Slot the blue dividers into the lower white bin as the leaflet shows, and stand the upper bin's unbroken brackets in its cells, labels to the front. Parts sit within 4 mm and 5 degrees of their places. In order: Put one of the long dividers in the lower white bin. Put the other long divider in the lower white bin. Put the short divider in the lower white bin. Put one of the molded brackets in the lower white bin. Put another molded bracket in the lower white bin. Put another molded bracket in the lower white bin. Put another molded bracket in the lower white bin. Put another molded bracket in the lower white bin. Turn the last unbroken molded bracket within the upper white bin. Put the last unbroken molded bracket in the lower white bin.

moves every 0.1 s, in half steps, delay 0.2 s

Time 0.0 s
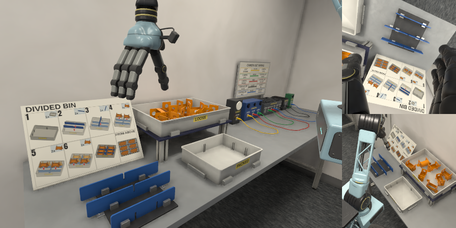C516 R483521392499600500442500418152t500408676i530590678m500590678r470590678e583395399

hold
R498500501500502500500t500503500i500497500m500497500r500497500
R498500501500506500500t500507500i500493500m500493500r500493500
R492500501500516500500t500510500i500490500m500490500r500490500
R485500500500526500500t500510499i500490499m500490499r500490499
R478500500498540501500t500509499i500490499m500490499r500490499
R470500502499554503500t500507500i500490500m500490500r500490500
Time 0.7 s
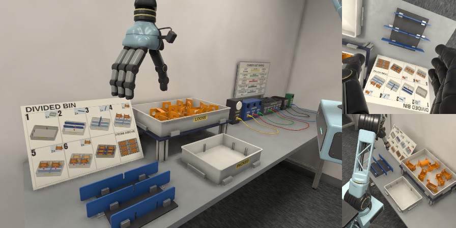C516 R480521392499600500430499428135t500419676i530577678m500578678r470578678e582395398

R466500501501562502500t500507500i500490500m500490500r500490500
R463502500501566502500t500507500i500489500m500489500r500489500
R461506501501568502500t500507500i500489500m500489500r500489500
R462512503499570503500t500508499i500489500m500489500r500489500
R462528503499568503500t500508499i500489500m500489500r500489500
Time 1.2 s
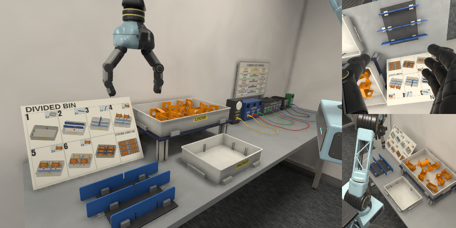C516 R472522392498600500403498475111t500428676i530563678m500563678r470563678e575398394

R461546501502568504500t500509499i500488500m500488500r500488500
R461564501502568504500t500509500i500495500m500495500r500495500
R461572501502568504500t500510500i500495500m500495500r500495500
R464576502502568504500t500511500
R465576500503564503500t500499500i500499500m500499500r500499500
